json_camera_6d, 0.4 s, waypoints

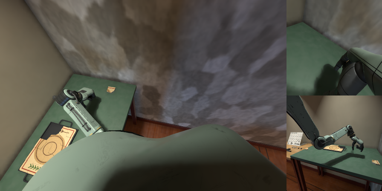R -390 40 889, -7 56 82, 27 -78 56, 46, tips 20 11 149, 19 101 150, 8 52 90, -14 49 80. Base. Camera 849, 0 -53 -85
{"arm": {"position": [-0.390, 0.040, 0.889], "rotation": [-0.961, -0.261, 0.095, 0.269, -0.785, 0.559], "gripper": 0.046, "thumb": [0.020, 0.011, 0.149], "index": [0.019, 0.101, 0.150], "middle": [0.008, 0.052, 0.090], "ring": [-0.014, 0.049, 0.080]}, "base": [0.000, 0.000, 0.000]}

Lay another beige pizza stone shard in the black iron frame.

{"arm": {"position": [-0.284, -0.053, 0.960], "rotation": [-0.959, -0.246, 0.138, 0.282, -0.811, 0.513], "gripper": 0.046, "thumb": [0.020, 0.012, 0.149], "index": [0.019, 0.100, 0.150], "middle": [0.008, 0.052, 0.090], "ring": [-0.014, 0.048, 0.079]}, "base": [0.000, 0.000, 0.000]}
